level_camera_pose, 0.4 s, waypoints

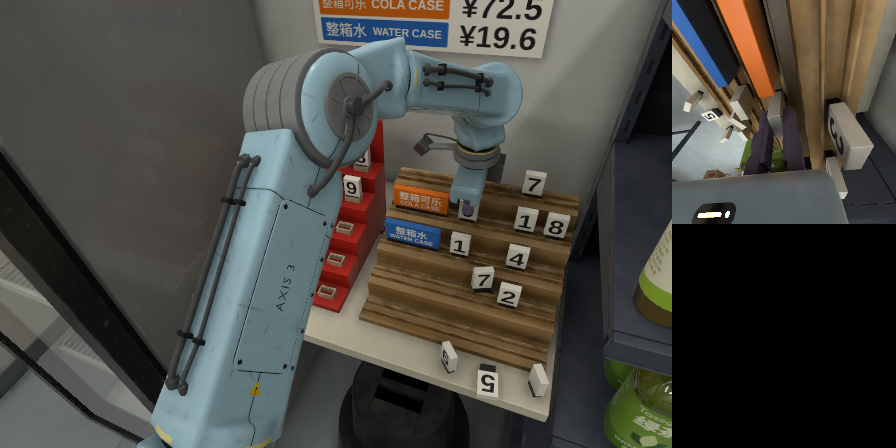R 175 513 573, 0 100 0, 40 0 91, 11. Base. Camera 678, -7 69 72, 99 11 0
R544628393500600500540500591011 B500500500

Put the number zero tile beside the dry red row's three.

R542615393500600500540500591007
